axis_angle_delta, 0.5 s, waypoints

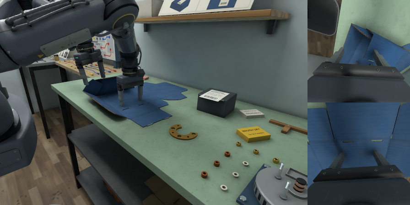R 551 -71 15, 0 0 -100, -100 1 0, 89. L 451 66 109, 13 -7 -99, 95 29 10, 90. Base. Camera 120 -695 315, 62 68 -38, 74 -67 0

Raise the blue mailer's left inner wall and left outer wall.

right position: -0.1 -0.1 -1.0; rotation: -0.17 0.08 0.98 0.6; gripper: 9.0
left position: -2.4 -1.7 -7.8; rotation: 0.32 -0.33 -0.89 21.3; gripper: 9.0
base: 0.0 0.0 0.0
